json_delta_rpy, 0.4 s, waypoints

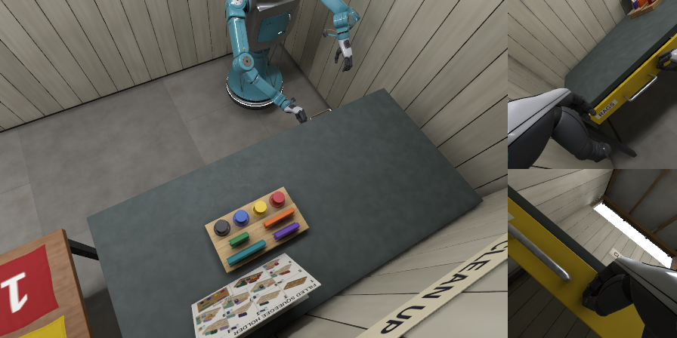R 770 -136 715, 86 12 -50, 49 6 87, 0, tips 15 39 124, 21 49 124, 4 46 123. L 615 155 889, 8 0 -100, -100 0 -8, 57, tips 15 -11 124, 21 -83 125, 4 -83 126. Base. Camera 1374 -871 2016, -34 24 -91, 48 88 6

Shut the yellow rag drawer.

{"right": {"position": {"x": 9.2, "y": 0.1, "z": 0.0}, "rotation": {"roll": 0.0, "pitch": 0.1, "yaw": 0.0}, "thumb": {"thumb_x": 0.0, "thumb_y": 3.1, "thumb_z": -1.0}, "index": {"index_x": 0.8, "index_y": 2.0, "index_z": 1.1}, "middle": {"middle_x": -0.2, "middle_y": 2.7, "middle_z": 0.8}}, "left": {"position": {"x": 0.7, "y": 0.2, "z": -0.8}, "rotation": {"roll": 0.0, "pitch": 0.1, "yaw": 0.0}, "thumb": {"thumb_x": 0.3, "thumb_y": 0.0, "thumb_z": 0.0}, "index": {"index_x": 0.0, "index_y": -0.2, "index_z": 0.0}, "middle": {"middle_x": 0.0, "middle_y": -0.2, "middle_z": 0.0}}, "base": {"forward": 0.1, "left": 0.0, "turn_left": 0.0}}
